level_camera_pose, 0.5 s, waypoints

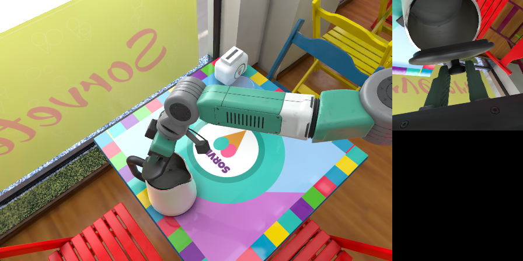R -133 650 331, -44 90 -7, -19 -17 -97, 23. Base. Camera 1677, -4 85 53, 100 4 0
R467662333456590493481483403023 B500500500

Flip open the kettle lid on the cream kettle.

R456659337462592488470475408021 B499500500
